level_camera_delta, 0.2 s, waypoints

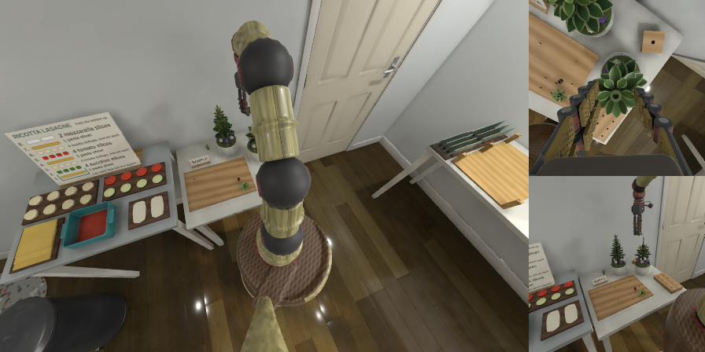R -80 593 756, 0 100 0, 59 0 81, 47. Base. Camera 959, 0 86 51, 100 0 0

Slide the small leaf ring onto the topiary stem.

R520500494500500500498 B500500500
